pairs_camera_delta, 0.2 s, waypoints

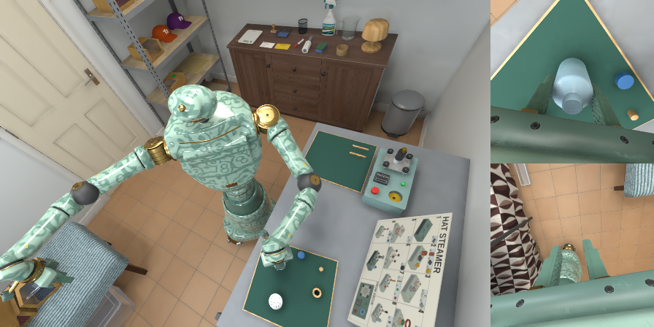R -666 423 850, 19 55 81, -90 -24 37, 32. L 136 397 929, 19 55 82, 95 -31 -2, 50. Base. Camera 1072, -19 -55 -81

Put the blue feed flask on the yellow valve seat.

L: position x=-2 y=-10 z=-14 grip=-3 | base forward=+0 left=+0 turn_left=+0.0
